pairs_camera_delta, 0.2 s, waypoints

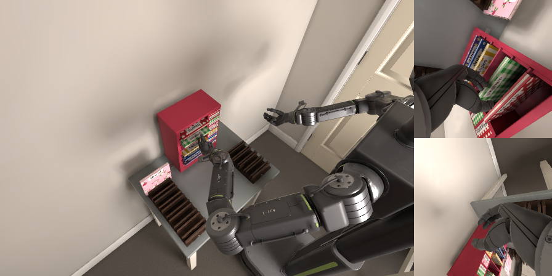R 312 -132 1173, -91 -41 9, -14 50 85, 29, tips 13 18 105, 20 61 106, 5 60 105, -8 33 55, -18 32 50. L -25 3 1016, -36 -83 43, 14 -50 -85, 29, tips 13 -19 105, 20 -60 106, 5 -60 105, -8 -34 55, -18 -32 50. Base. Camera 1076, 4 -60 -80

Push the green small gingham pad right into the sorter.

R: position x=+0 y=+0 z=+0 grip=+1 thumb thumb_x=+0 thumb_y=+0 thumb_z=-1 index index_x=+0 index_y=+0 index_z=+0 middle middle_x=+0 middle_y=+1 middle_z=+0 little little_x=+0 little_y=+0 little_z=+0 | L: position x=-12 y=-11 z=+8 rotation rx=+0.1 ry=+0.0 rz=+0.0 grip=+1 thumb thumb_x=+0 thumb_y=+0 thumb_z=+0 index index_x=-1 index_y=+0 index_z=-1 middle middle_x=+0 middle_y=-1 middle_z=+0 ring ring_x=+0 ring_y=+0 ring_z=+0 little little_x=+1 little_y=+0 little_z=-1 | base forward=+0 left=+0 turn_left=+0.0
